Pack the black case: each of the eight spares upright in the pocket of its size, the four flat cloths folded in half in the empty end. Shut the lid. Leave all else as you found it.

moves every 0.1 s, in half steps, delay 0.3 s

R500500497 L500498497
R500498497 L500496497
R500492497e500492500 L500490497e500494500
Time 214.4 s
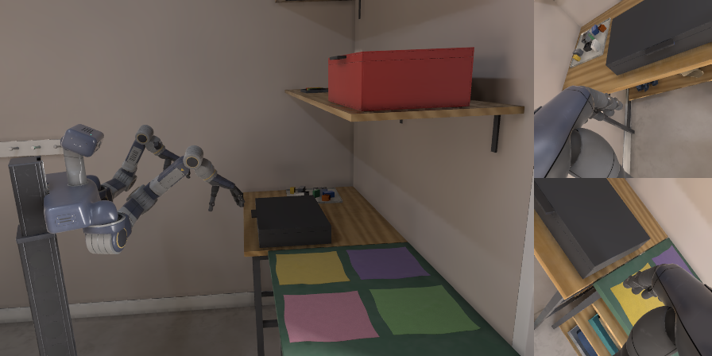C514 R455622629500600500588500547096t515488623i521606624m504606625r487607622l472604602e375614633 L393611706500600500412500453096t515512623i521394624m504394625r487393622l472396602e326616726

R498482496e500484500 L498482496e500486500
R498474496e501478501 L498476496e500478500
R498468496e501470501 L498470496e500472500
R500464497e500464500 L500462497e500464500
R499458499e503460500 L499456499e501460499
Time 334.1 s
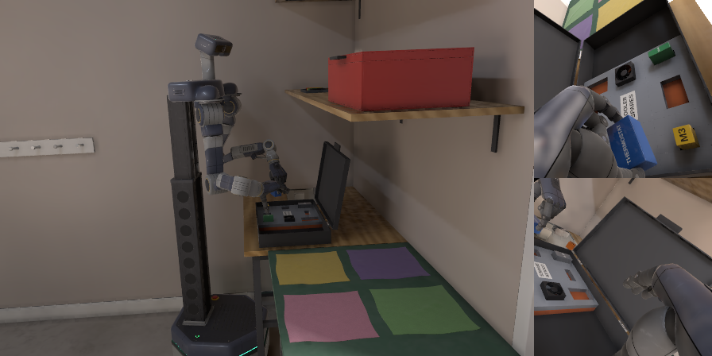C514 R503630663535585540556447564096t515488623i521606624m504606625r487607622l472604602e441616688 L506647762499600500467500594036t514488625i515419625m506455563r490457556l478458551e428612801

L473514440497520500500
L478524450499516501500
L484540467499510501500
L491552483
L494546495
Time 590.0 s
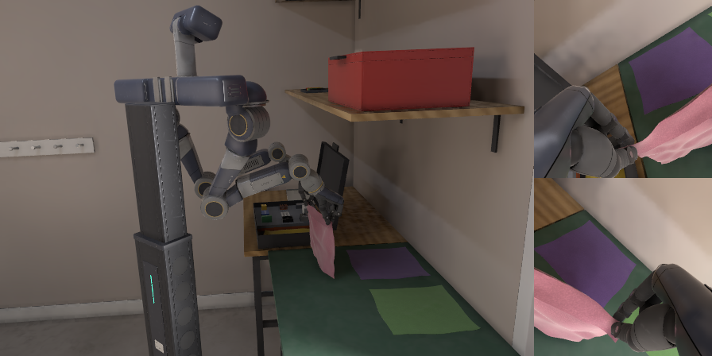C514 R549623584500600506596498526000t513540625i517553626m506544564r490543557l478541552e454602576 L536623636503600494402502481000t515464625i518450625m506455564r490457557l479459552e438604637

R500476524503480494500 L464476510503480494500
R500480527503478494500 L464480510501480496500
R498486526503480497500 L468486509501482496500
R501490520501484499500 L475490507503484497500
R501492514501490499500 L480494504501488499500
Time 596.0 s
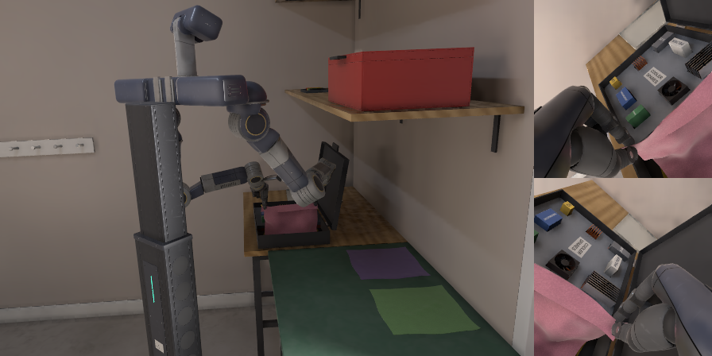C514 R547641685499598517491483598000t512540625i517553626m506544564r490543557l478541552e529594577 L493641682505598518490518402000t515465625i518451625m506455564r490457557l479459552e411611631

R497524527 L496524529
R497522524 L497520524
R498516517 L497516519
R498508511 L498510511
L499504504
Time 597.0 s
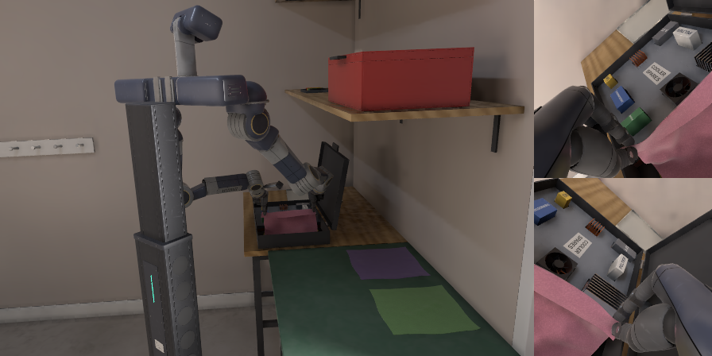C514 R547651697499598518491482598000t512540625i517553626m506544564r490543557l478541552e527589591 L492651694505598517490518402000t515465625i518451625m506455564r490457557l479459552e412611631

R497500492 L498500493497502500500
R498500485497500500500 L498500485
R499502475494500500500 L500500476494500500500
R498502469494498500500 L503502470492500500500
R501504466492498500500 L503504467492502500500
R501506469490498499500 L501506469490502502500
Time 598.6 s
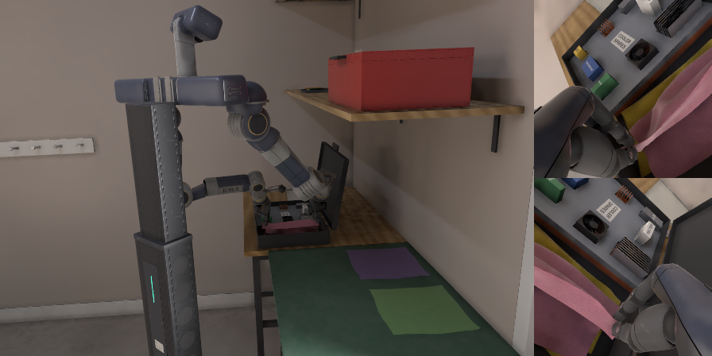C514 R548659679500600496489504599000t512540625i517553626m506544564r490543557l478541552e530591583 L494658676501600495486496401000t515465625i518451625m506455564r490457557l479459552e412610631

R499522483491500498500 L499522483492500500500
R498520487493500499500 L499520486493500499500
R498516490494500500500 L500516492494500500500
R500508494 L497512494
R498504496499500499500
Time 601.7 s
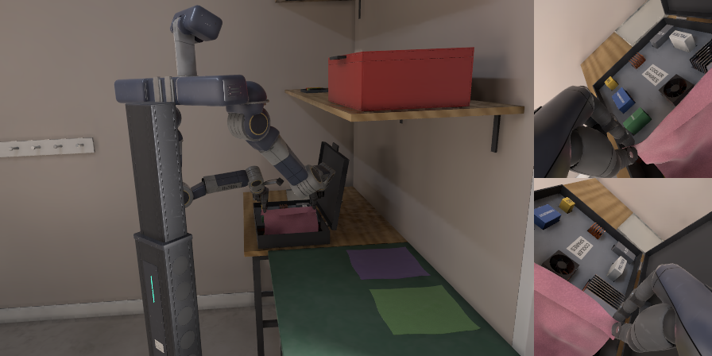C514 R547647694498599517489483598000t512540625i517553626m506544564r490543557l478541552e529590587 L493647691504599517488517402000t515465625i518451625m506455564r490457557l479459552e412610632

hold
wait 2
L499498499
R497496497e508500500 Le503508500
Re511508497 Le504516498
Re510516498 Le504522501
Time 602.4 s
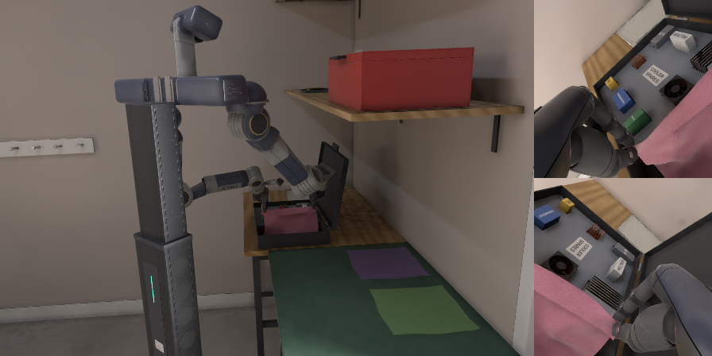C514 R547647694498598518489482598000t512540625i517553626m506544564r490543557l478541552e529590587 L493647691504598517488517402000t515465625i518451625m506455564r490457557l479459552e412610632

Re507522498 Le506526503
Re507526498 L497496500e509532502
Re510530498 Le510536504
Re511530499 Le512538505
Re511530499 Le513538504
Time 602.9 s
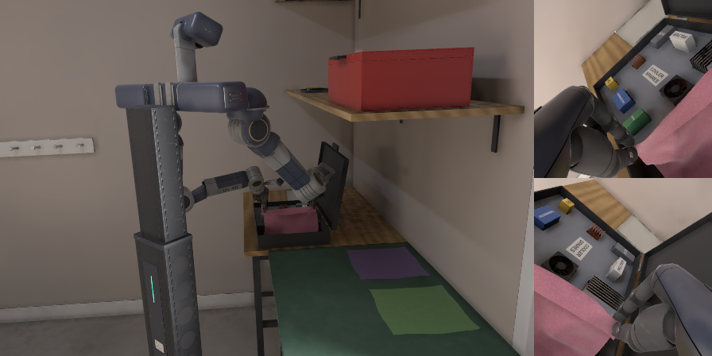C514 R547647693498598518489482598000t512540625i517553626m506544564r490543557l478541552e531594586 L493647691504598517488517402000t515465625i518451625m506455564r490457557l479459552e413615632

Re510530501 Le514538505
Re510530501 L499500499e514538505
Re510526501 Le514534505
R499498499e509522502 Le514530505
Re507518504 Le512524505
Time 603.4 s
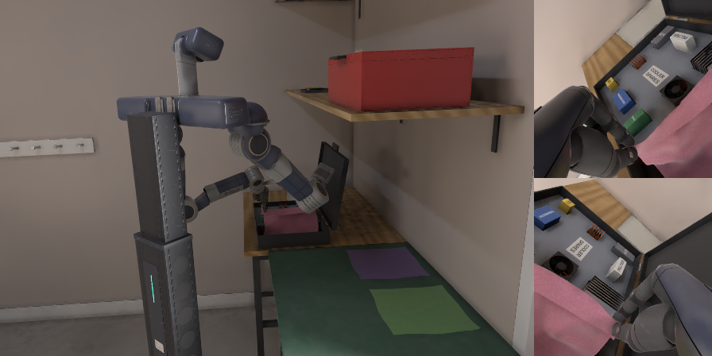C514 R547647693498598518489482598000t512540625i517553626m506544564r490543557l478541552e533602584 L493647691504598517488517402000t515465625i518451625m506455564r490457557l479459552e415625632

R499500499e504514504 L499500499e510518504
Re503508503 Le506512503
hold
hold
hold
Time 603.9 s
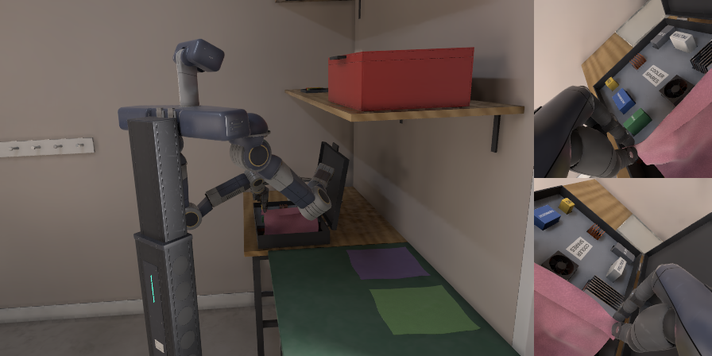C514 R547647693498598517489482598000t512540625i517553626m506544564r490543557l478541552e535609584 L493647691504598517488517402000t515465625i518451625m506455564r490457557l479459552e418633633

hold
R497500506 L497500506
R496502513503500500500 L498500511501500499500
R497502519 L497502519504500498500
R497504521504502501500 L495506523506502500500
R495504523506500500500 L495508523506502500500
R495508523506500500500 L495508523504500498500
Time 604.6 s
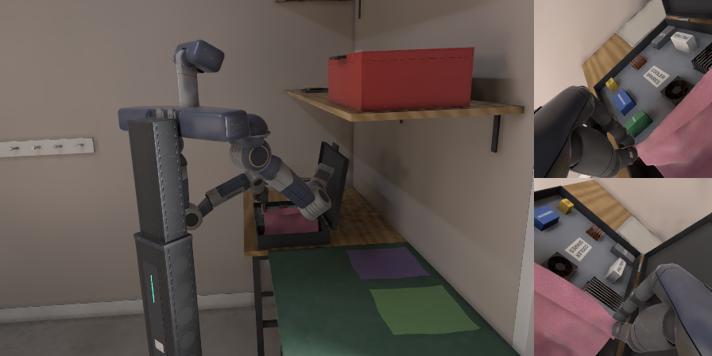C514 R547647695498598518489482598000t512540625i517553626m506544564r490543557l478541552e535609585 L493647693504598517488518402000t515465625i518451625m506455564r490457557l479459552e419633634

R497508524507500501500 L497508524507500498500
R497510524507500501500 L497510524507500498500
R497514521508500500500 L497514521507500498500
R497516519 L495516520507500498500
R496518510503500500500 L498518511
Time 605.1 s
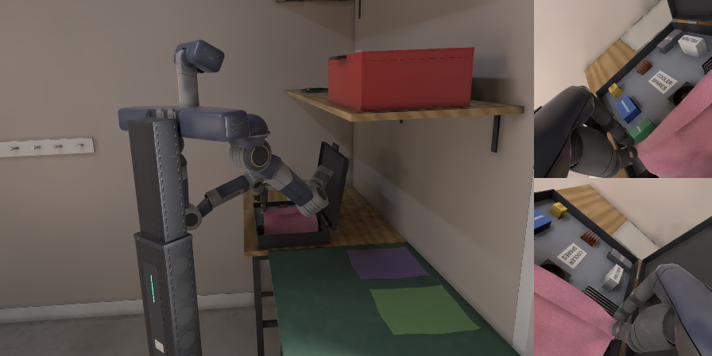C514 R546649702497597523489477597000t512539625i517553626m506544564r490543557l478541552e534608590 L492649699505597522487523403000t515465625i518451625m506455564r490457557l479459552e418633634

R499518504 L497520503
R499520499 L499520499
R498518493 L500520494
R497514492 L500514492497500500500
R498510493497500500500 L498510493
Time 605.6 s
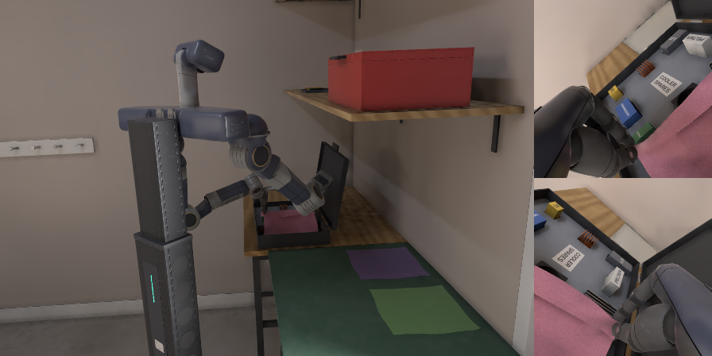C514 R546654706497596527489473596000t512539625i517553626m506544564r490543557l478541552e531608594 L492654704506596526487527404000t515465625i518451625m506455564r490457557l479459552e416634633

R500504494
L499502499
hold
hold
hold
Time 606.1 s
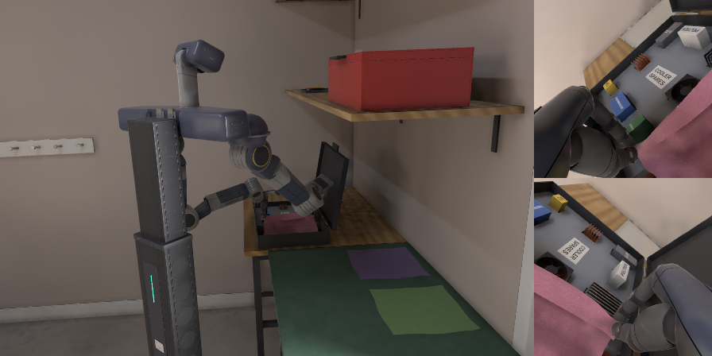C514 R546658705497597526489474596000t512539625i517553626m506544564r490543557l478541552e530609594 L492658703506597525487525404000t515465625i518451625m506455564r490457557l479459552e415634633

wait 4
R500498492499500499500 L500498492499500501500
R499500486496500499500 L501498484496498502500
R500500479493500499500 L502496480492498500500
R500498473490500499500 L502498474489500501500
R499498472487500499500 L501500472487500502500
R500498473486500498500 L501500472487500502500
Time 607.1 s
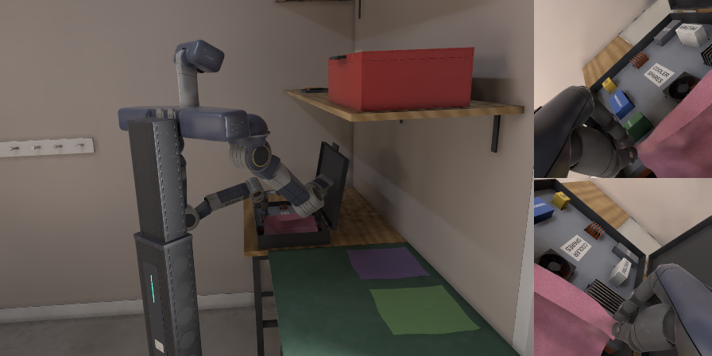C514 R546658703497597523489477597000t512539625i517553626m506544564r490543557l478541552e531609593 L492658701505597523488523403000t515465625i518451625m506455564r490457557l479459552e415634633

R500500473484500497500 L502500474486500501500
R500504473483500498500 L500504473485500502500
R500506473484500499500 L499506475483500504500
R499508475483500498500 L500508476485500502500
R499510475484500497500 L500510476483500501500
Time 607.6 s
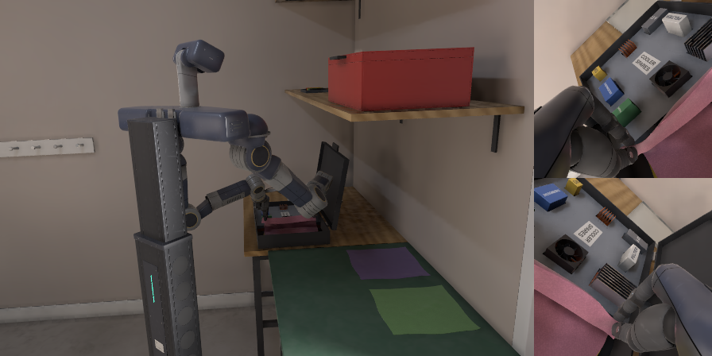C514 R547658696499599511489489599000t512540625i517553626m506544564r490543557l478541552e533609590 L493658693503599511488511401000t515465625i518451625m506455564r490457557l479459552e417634633

R500510476486500498500 L500512476485500502500
R499514477486500498500e509490502 L499514477486500501500
R499516477486500498500 L500516479486500501500
R500516479487500499500 L500518479487500502500
R499518480490500499500 L499518480490502502500
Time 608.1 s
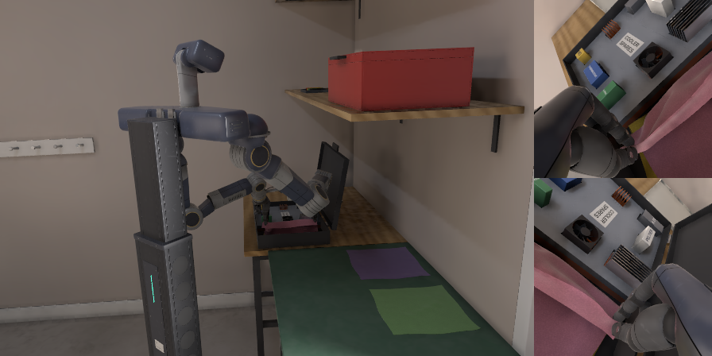C514 R547661689501600496489504599000t512540625i517553626m506544564r490543557l478541552e534607589 L493661686501600496487496401000t515465625i518451625m506455564r490457557l479459552e419633634

R499518483493500499500 L499518483493502502500
R498516485493500499500 L499516486494500500500
R499510489 L499512489496500499500
R498508493497500500500 L498508493497500500500
L498504496
